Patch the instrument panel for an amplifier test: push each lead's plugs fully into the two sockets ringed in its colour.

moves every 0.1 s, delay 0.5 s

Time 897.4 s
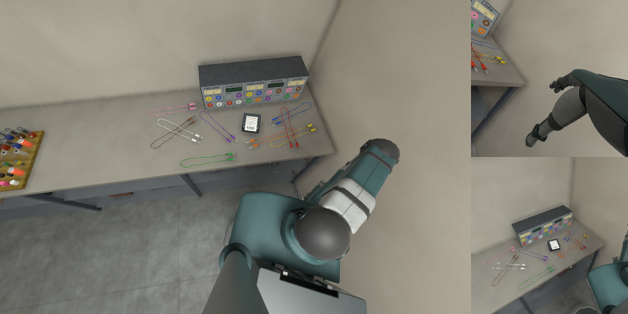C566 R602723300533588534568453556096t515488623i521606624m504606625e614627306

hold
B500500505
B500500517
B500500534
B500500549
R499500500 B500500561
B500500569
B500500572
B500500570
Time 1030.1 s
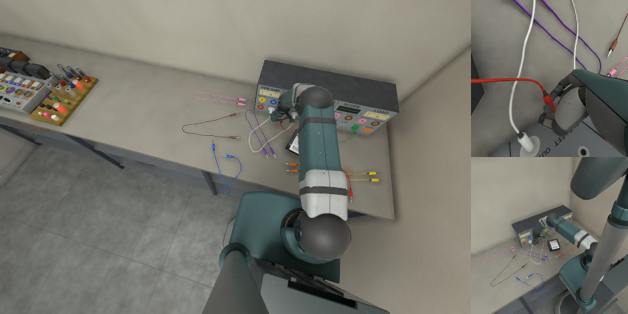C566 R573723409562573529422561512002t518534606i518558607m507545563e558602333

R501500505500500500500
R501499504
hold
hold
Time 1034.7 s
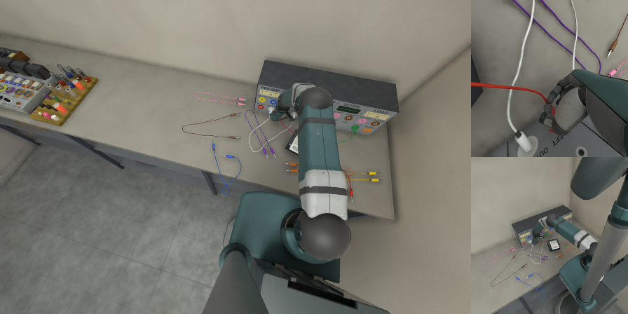C566 R573723410562573528422561511000t518535606i520554608m506543571e558603334

R503499513t498512494i499489494m500500497
R504499515i501488493m500500497
R504500514501501500500t499512494m500501498
R504499511
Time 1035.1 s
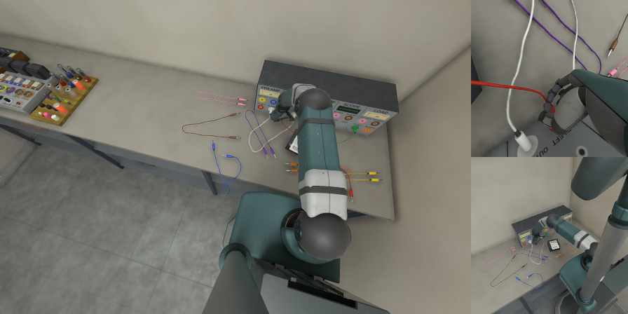C566 R573723411562574528422562510000t520536606i522553607m507543568e559604334

R503498511
hold
R503498511501500500500
hold
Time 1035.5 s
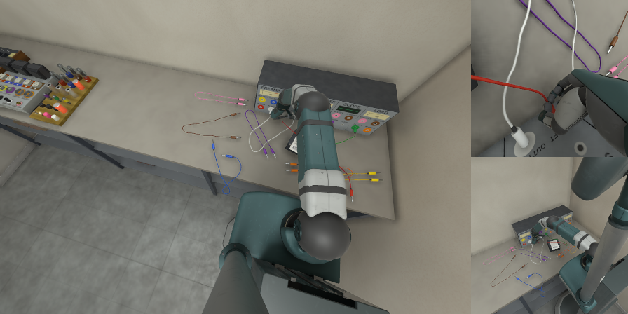C566 R574724414562574527422562510000t520537605i519553607m507543564e559607334

hold
R502498507t499510495i502490494
R501498504t498503499i500499498m500500504
R501498502501500500500t498494501i499509500m500499506
R500498501t497491501i498513500m500499509
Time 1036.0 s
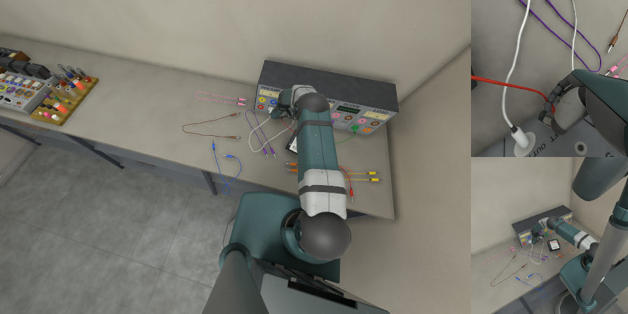C566 R574724415562574527422562510000t520537605i519553607m507544563e559609335

R499499499t497489502i498513501
R498498498t497491502i499508501m500500505
R494493495500499500500t499497501i500502501
R490489493500498500500i500499500
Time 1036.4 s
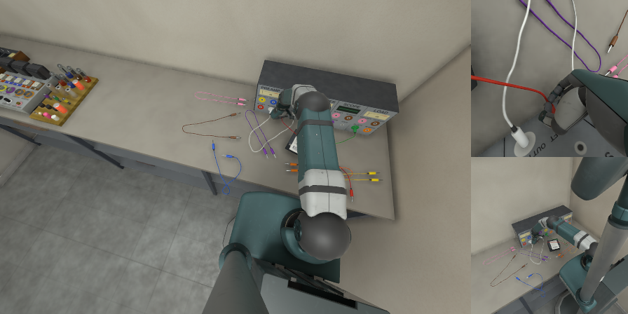C566 R574723414562574528422561511000t520537605i519554607m507544565e559607334

R492492495t501502500
R498497498
hold
hold
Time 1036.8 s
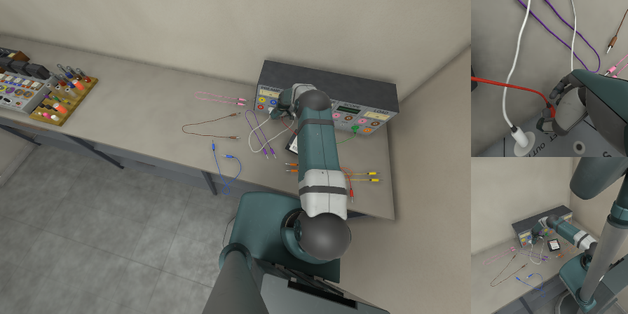C566 R573723413562573528422561511014t517526607i517568608m507543573e559606334

R496494495
R493489489500499500500
R492484483
R493482478
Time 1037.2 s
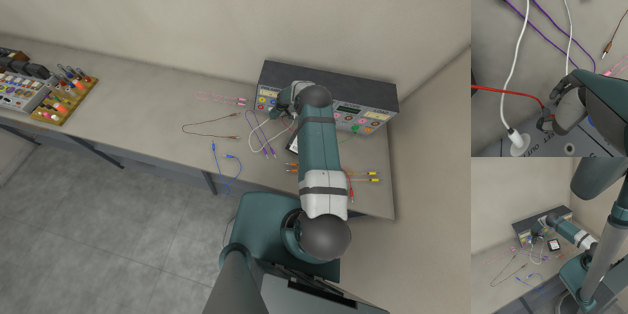C566 R571720411561573529422562510012t517528607i517566608m507543574e557601333

R492478473501505502500
R492477471503509503500
R495484480502507502500
R499494492501503501500
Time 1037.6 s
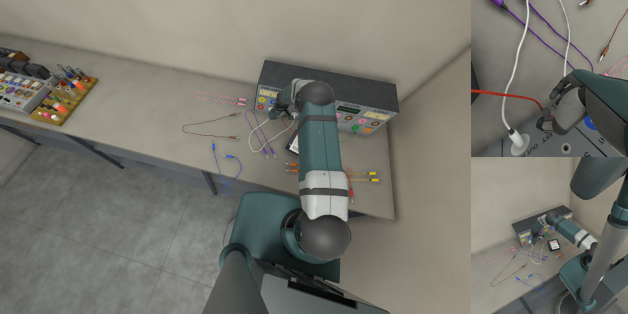C566 R569717408561573530422561509012t518528607i517566608m507543574e557597333

hold
hold
hold
hold
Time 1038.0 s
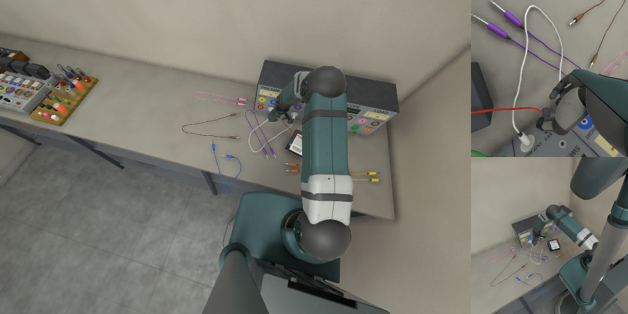C566 R566708397561574528421559517012t518528607i517566608m507543574e555582329

R499491485502507502500t498488501i498512500
R499484470504514505500t498482509i498521514
R501481462505518506500t498478516i498525518
R504485462505518506500t500483515
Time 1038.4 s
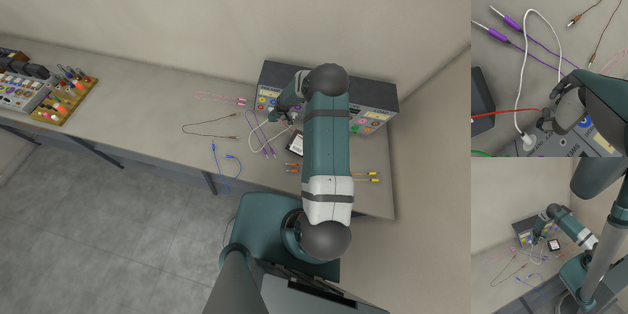C566 R566708397561574527421558518012t518528607i517566608m507543574e555580327

R507490464505518506500t502490508
R509494465505518506500t500496502
R511495466504518506500t499498501
R512496467504518506500t500498501
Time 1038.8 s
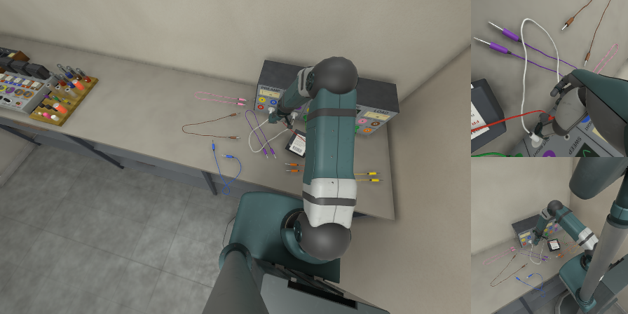C566 R566703388561576522422554530032t516516612i515582617m507543574e555574325

R512496467505518506500t499498500
R512497467505518506500
R512497468505518506500
R512497468505518506500
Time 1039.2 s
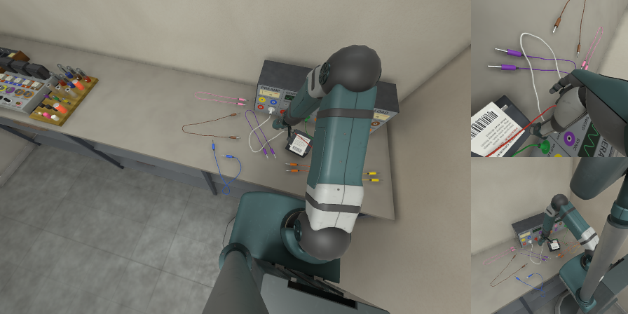C566 R568699373558580513428544554051t517502624i515594626m507543574e557563318

R512497469505517506500
R512498469505517506500
R512499469505518506500
R512501470505518506500
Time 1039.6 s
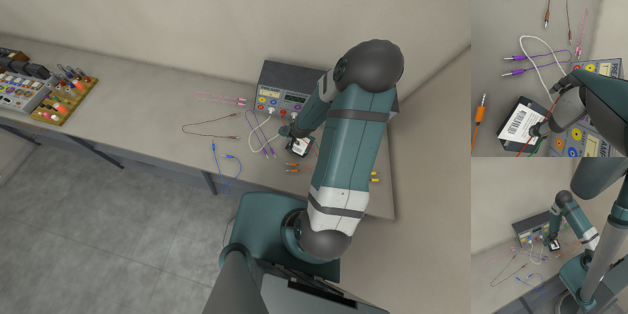C566 R573698359552585504442533574054t516500624i515594626m507543574e560558314

R512506471505517506500
R511512473505517506500
R510521478506517506500
R508529484507517507500
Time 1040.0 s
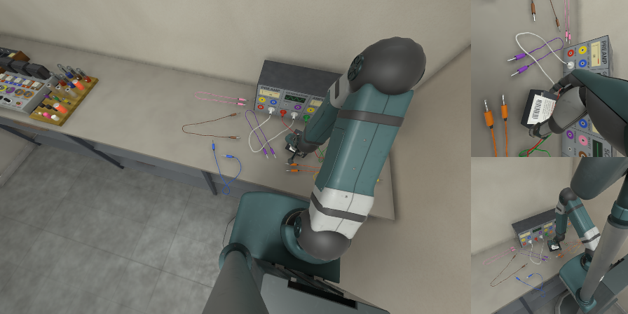C566 R577697345544590498460521589054t515500624i515594626m507543574e565555310

R505535491507516507500
R503538496507514507500
R502538498505509505500
R501534499
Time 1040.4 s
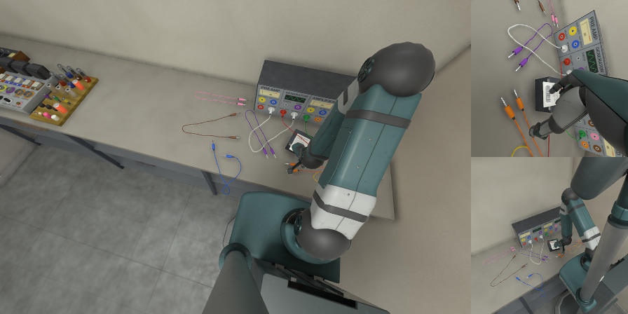C566 R581701334535594495483511598054t515500624i515594626m507543574e571558311

R500521500
hold
hold
R500499500500500500500
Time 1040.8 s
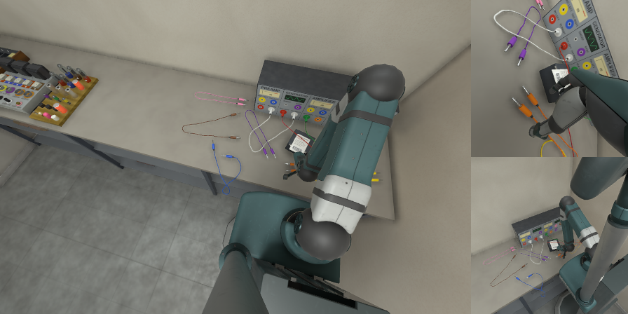C566 R582718330524597498505500600054t515500624i515594626m507543574e580580323

R499499500500499499500t500504500i500496499
R492498502501494497500t500509495i500490490
R484498502501488494500t500512487i500490487
R482498502501485492500t500512483i501489483
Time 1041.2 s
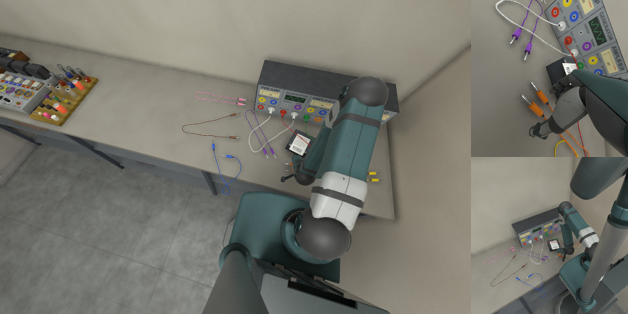C566 R582723330524597499506500600054t515500624i515594626m507543574e580586325

R484498502502484491500t500509487i501490490
R487499502502484490500t501512493i501490495
R488499503503485490500i501490499
R489500505503485490500t501505499i501495500
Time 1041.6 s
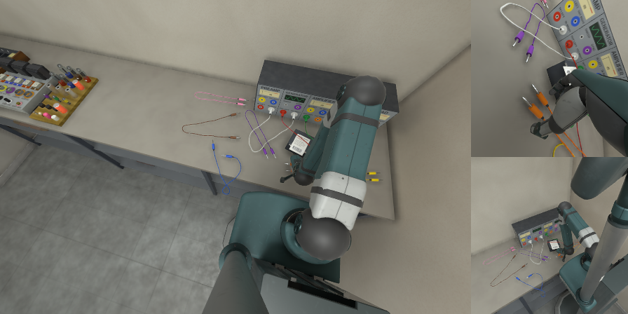C566 R580723331527596501500499600043t516507622i515585621m507543574e579586325

R489502507503486490500i500496500
R493504513503488491500i500498500
R497507519502490492500
R502510524t500503500
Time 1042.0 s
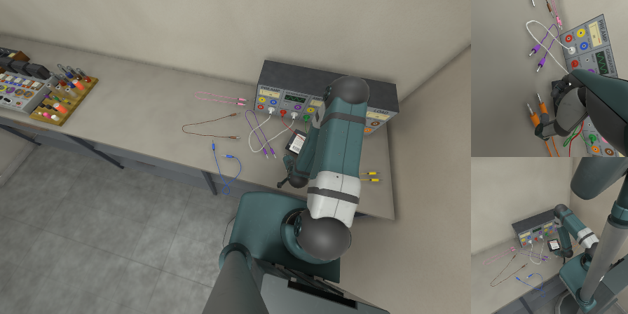C566 R574722332540591512474498597020t516522607i517571608m507543574e571590329

R505510525t500503499i500497499m500500499
R504506516t500503500i500500499m500501500
R501502506500500500500i500501500
Rm500500501
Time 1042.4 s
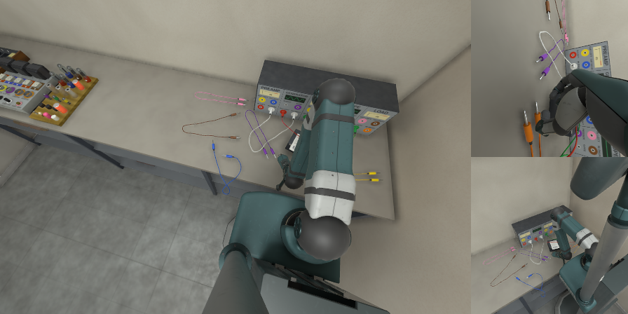C566 R571723337548585523459499591017t517524607i517567608m507543574e567593331

hold
R500500498
R500504493
R500509488500501500500
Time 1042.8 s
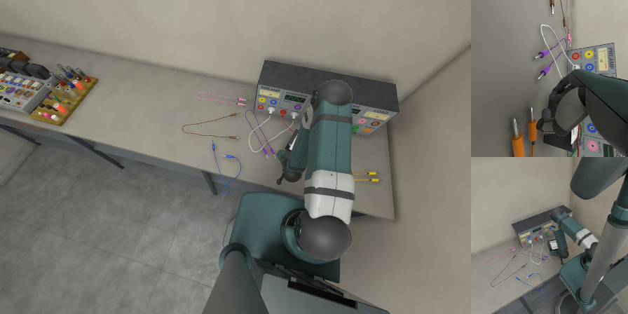C566 R573726345549583524456500590014t517526606i517566607m507544574e566595331

R500512490
R501513495
R501512498
R501509499
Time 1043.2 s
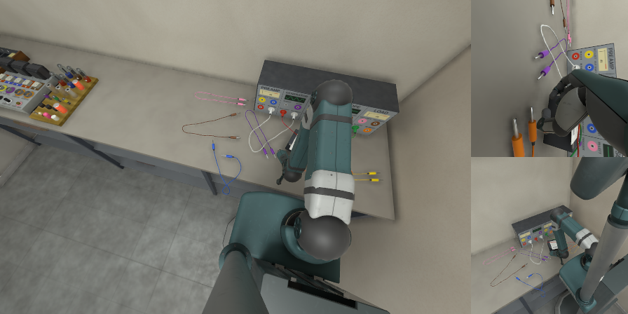C566 R572726344550583524456500590014t517527607i517567608m507543575e566595331

R506505500500502500500
R511502499500503500500
R514500499500504500500
R515500499500505500500
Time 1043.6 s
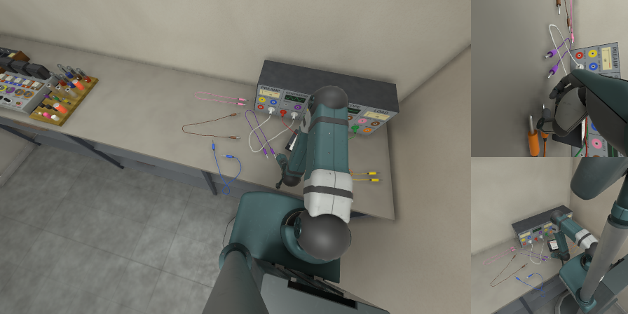C566 R573731341550583524457500590014t517527607i517567608m507543575e567601332

R515501499500505500500t501499500
R515501499500504500500
R515502499501504500500
R513503499501504500500
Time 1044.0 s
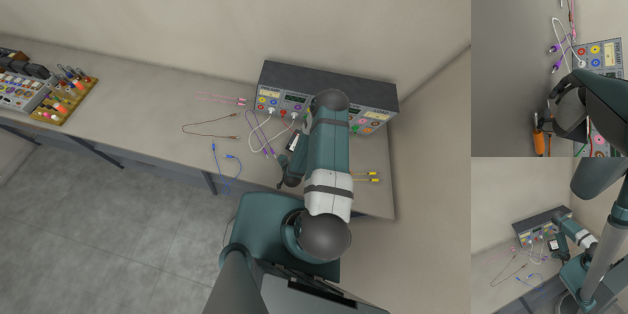C566 R576733340551583522459500591013t517527607i517567608m507543575e570603332

R508503499
R503502500
R500500501500500500500
hold
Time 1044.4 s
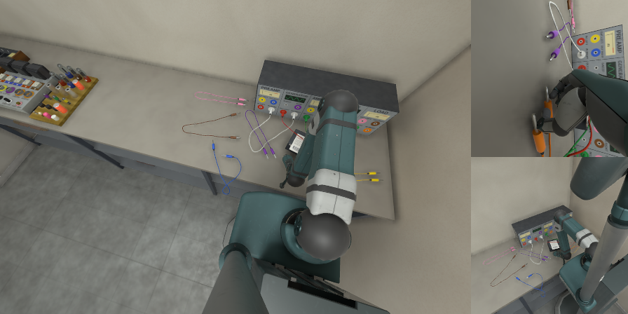C566 R582733340552583519466500594014t517527606i517567608m507543575e575603331

hold
Rt500505500i500495500
hold
Ri501495500
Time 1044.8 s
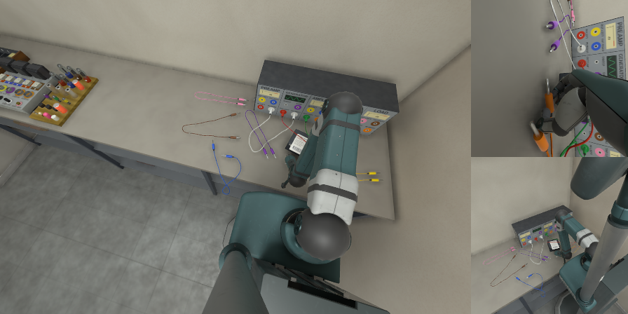C566 R585734340553583517469500595014t518526606i517567608m507543575e578603330

Ri500497500
hold
Rt500502500
Rt500501498i501496498m500500499
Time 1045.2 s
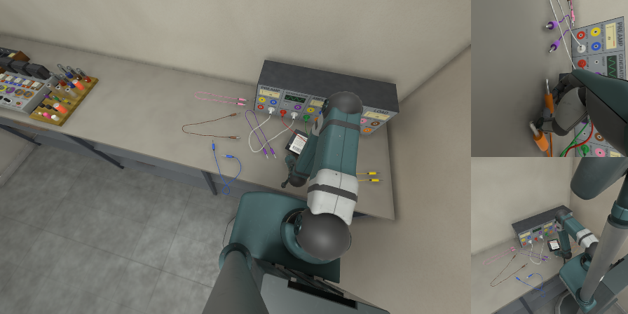C566 R585734340552583517469500595011t518528607i517565608m507543575e578603330

Rt500505497i501492496m500500497
Rt500503497i501494497
Rt501505498i501495499m500500497
R500499499500501501500m500500497
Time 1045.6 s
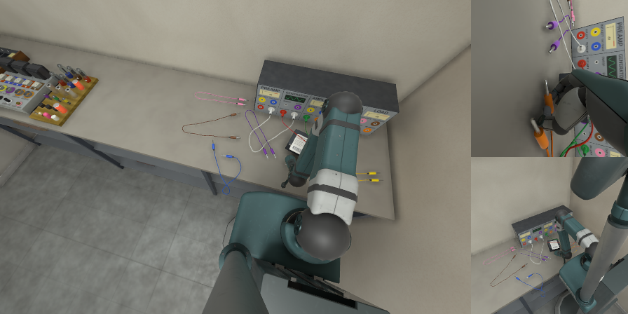C566 R585734340552583517469500595006t518532607i518562608m507543575e578603330

R499499497499504505500t500503499i500497500m500500497
R497500495497509510500t500501499i500498499m500500497
R495500494497512514500i500498499m500500497
R495500494497513514500t500500499i500499499
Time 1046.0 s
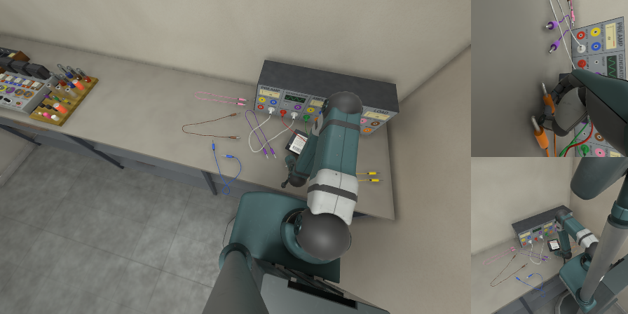C566 R585734340552583517469500595004t518532605i518558606m507543572e578603330

R495500493498513513500m500501499
R495501493498514513500i500499500
R495500494499515513500m500500501
R496500494500515512500t500499500m500500502
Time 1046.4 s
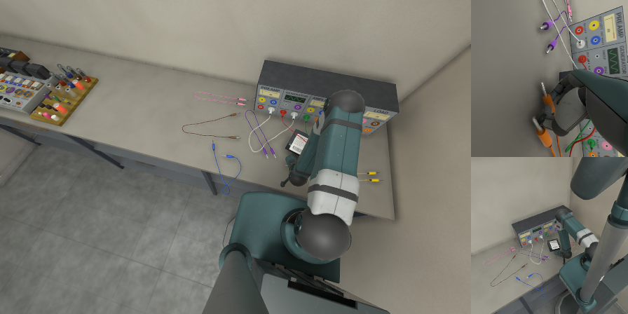C566 R584734338545589511477500597004t518533606i518559607m507543568e578602329

R496501494501515512500m500500503
R496501495501515511500
R497500495502515511500m500500502
R497500495503515511500t500501500
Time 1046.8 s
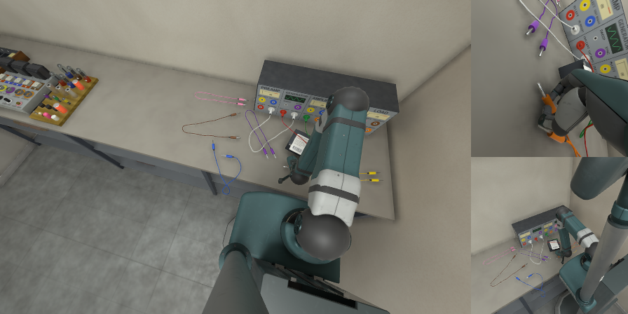C566 R581734335528596501497500600005t518533606i518560608m507544567e579598329

R497500495503515510500
R498500496503515510500
R498500497504515510500
R498500497505516510500
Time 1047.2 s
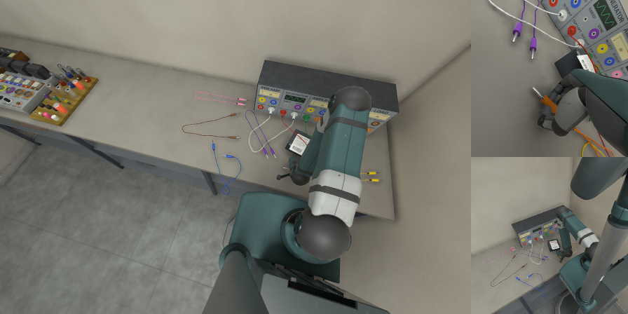C566 R579735333511599498519500598005t518531606i518559608m507544569e579597328

R499500497506516510500
R500500498506515509500m500500501
R499501498507515509500
R499500499507514509500
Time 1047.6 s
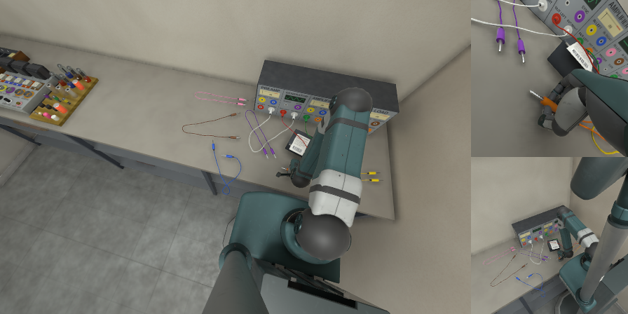C566 R577735331494600503543500590005t518532606i518559608m507544570e581599328

R500500500505509506500
Rm500500501
hold
R500500500500500500500
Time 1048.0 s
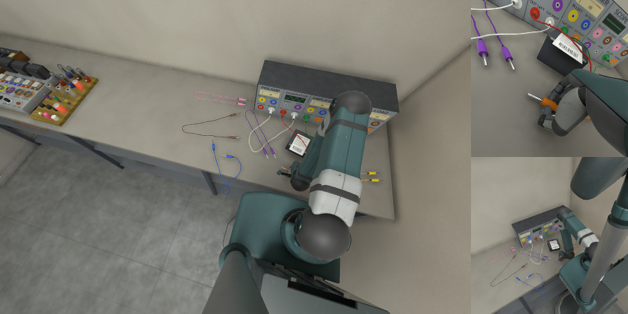C566 R576735330481597515562500578005t518532606i518559608m507544571e582602328

hold
Rt501506498i501494497
R500501500t501512495i502488494m500500497
Rt502517492i503485491
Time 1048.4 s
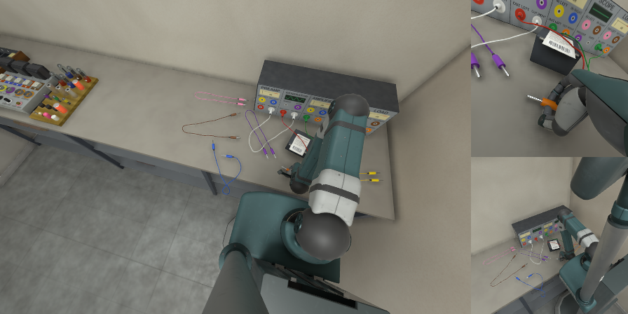C566 R576735331478595521568500573005t518532606i518559608m507544572e582604328

Rm500500497
Rt502517491i503485491m500500497
Rm500500497
Rm500500497
R501495500m500500497
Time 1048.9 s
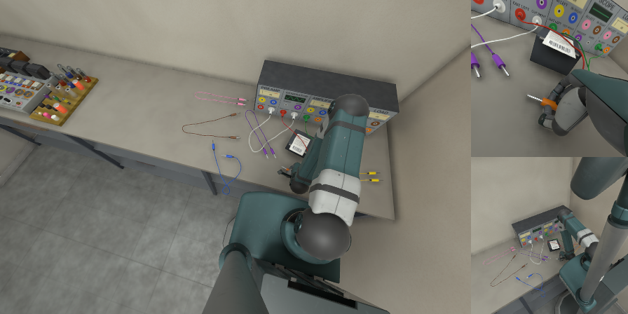C566 R575735331478595521568500573002t518533606i518557607m507544570e582604328

R501488501
R502482501
R505479501500502500500m500501498
R515478499499507502500
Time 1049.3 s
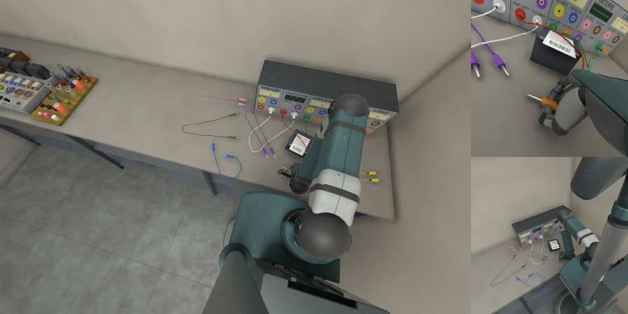C566 R575735331478595521568500573002t518534606i519558607m507544567e583604328

R525479497499512504500
R534481494499515504500
R540484492499517505500
R543487492498518505500
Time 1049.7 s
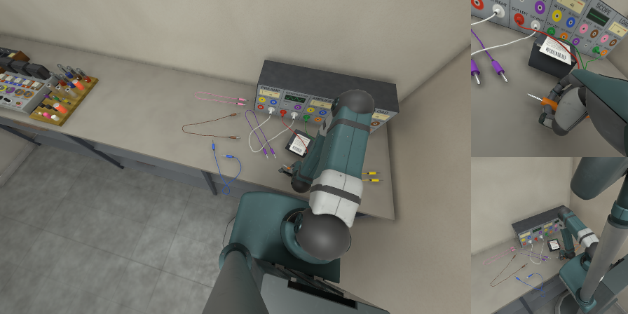C566 R576729331478595521569500573002t518534606i519558607m507544564e583599327

R546488492499519505500
R549488494499519506500
R552488497499518506500
R554488502499517506500
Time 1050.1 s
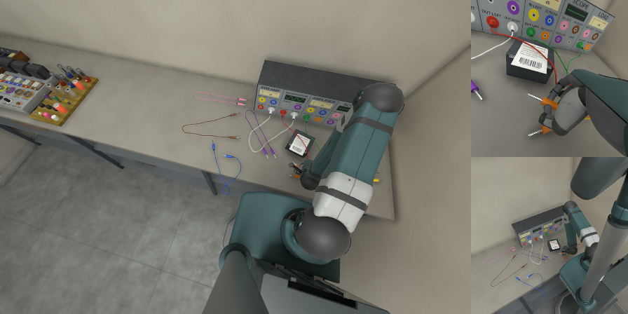C566 R589720329477594524582506557002t518534606i519558607m507545563e592585319

R555489506499516506500
R555490509500515506500
R555490512500514506500
R554490514500512506500
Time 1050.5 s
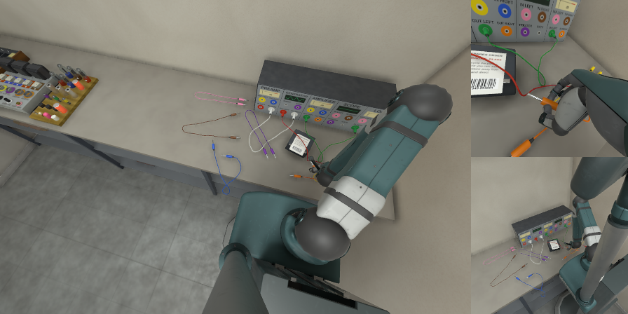C566 R606716328476593529593513535002t518534606i519558607m507545563e600578310

R554490514500512505500
R554490513500512505500
R553489514500511506500
R551486517500510506500
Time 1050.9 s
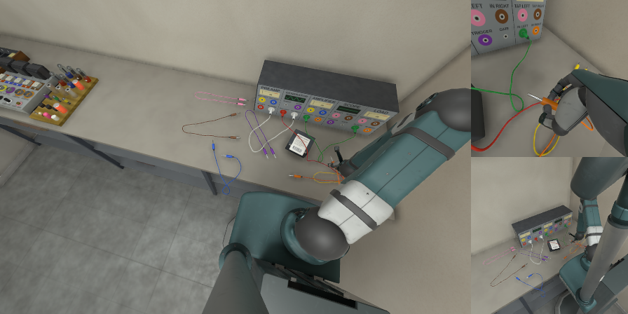C566 R629711331475591534597522513002t518534606i519558607m507545563e606571300

R549482519500510505500
R544477522500508505500
R539471526500507505500
R533467528500507505500
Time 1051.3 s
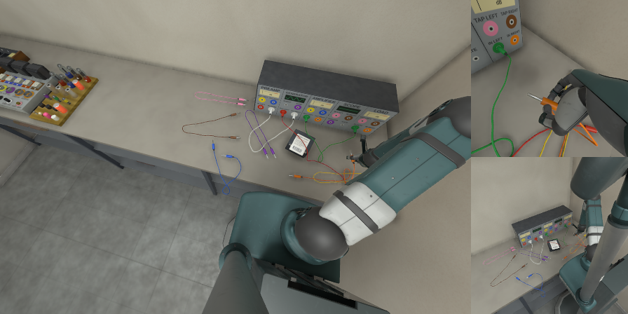C566 R651707338473588538595531496002t518534606i519558607m507545563e610571295

R528464530500506505500
R524462531500505505500
R523461531500504504500
R522463532
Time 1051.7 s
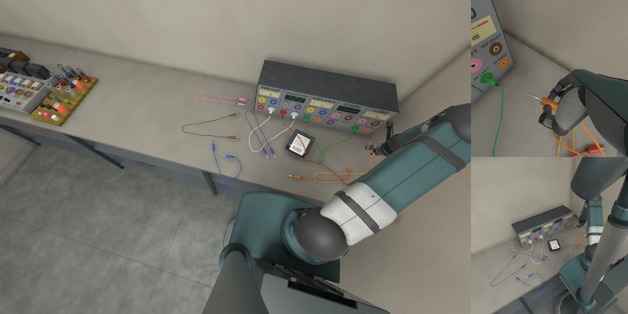C566 R670698347471586542591538483002t518534606i519558607m507545563e613574294

R521467531500500501500
R516477529500498500500
R511487525
R506494516t503516490i502485491
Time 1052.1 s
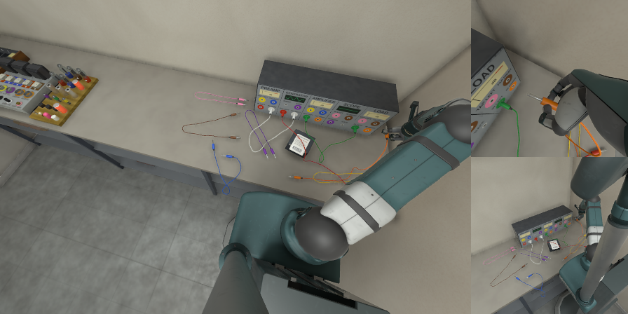C566 R683681362468584544585545475002t518534606i519558607m507545563e614579297

R502498506
hold
R500500500500500500500
hold
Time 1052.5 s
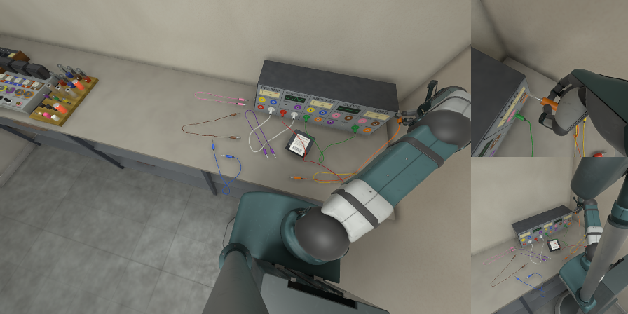C566 R690671372467584543585546476002t518535606i519558607m507545563e615586300

hold
hold
R500502499
R500506500e500507500
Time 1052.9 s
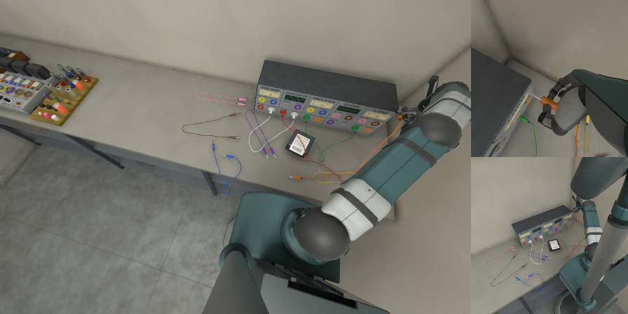C566 R691670375467584544585546476002t519535606i520558607m507545563e616591302

R500512500e500513500
R499517500e500518500
R500521500e500522500
R500526500e500526500
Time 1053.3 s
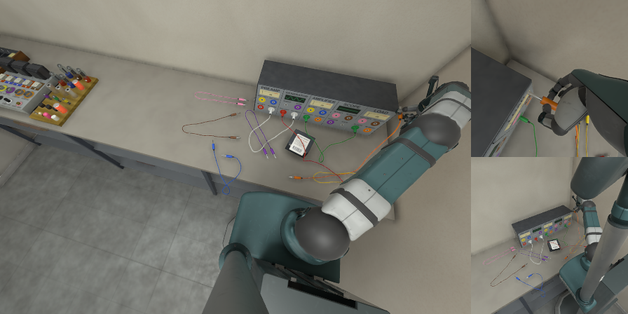C566 R691670375467584544585546476002t519535606i520558607m507545563e616592302

R500529500e501527501
R500528500e501526501
R500524500e500524500
R500523500e500523500
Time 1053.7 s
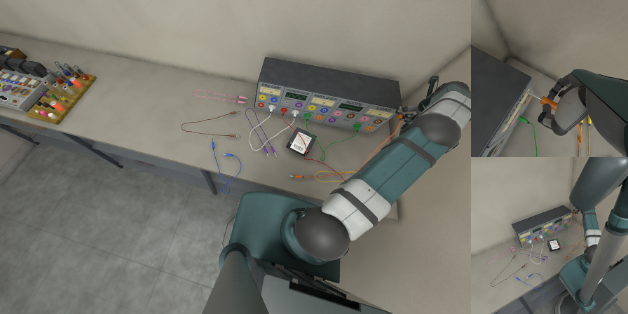C566 R691670375467584543585546476002t520535606i520558607m507545563e616592302

R500523500e500523500
R500521500e500522500
R500520500e500521500
R499522499e500522500
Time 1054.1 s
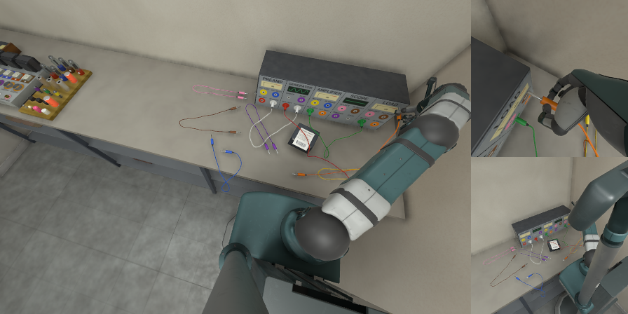C566 R691672375467584543585546476002t520535606i520558607m507545563e616592302

R500523500e500523500
R500522500e500523500
R500523500e500523500
R500523500e500524500
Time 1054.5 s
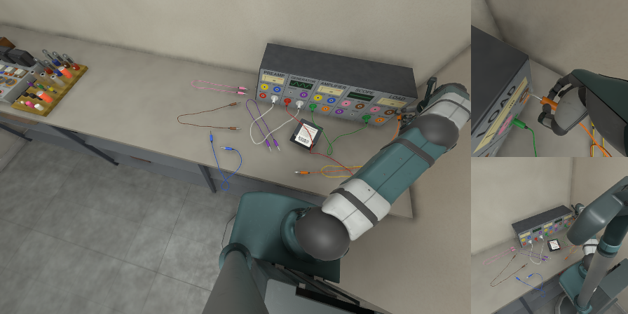C566 R691672375467584544585546476002t520535606i520558607m507545563e616592302

R500523500e500524500
R500523500e500523500
R500523500e500523500
R500523500e500523500
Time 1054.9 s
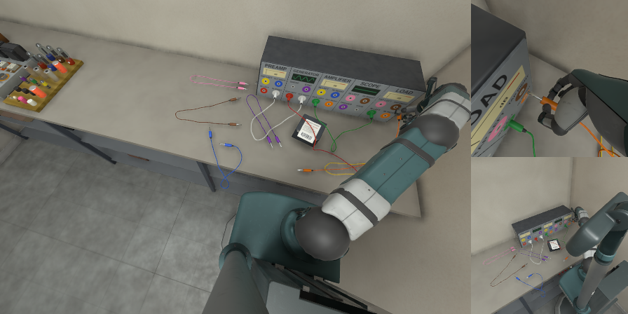C566 R691672375467584543585546476002t520535606i520558607m507545563e616593302

R500520500e500521500
R500515500e499518499
R500510500e499513500
hold
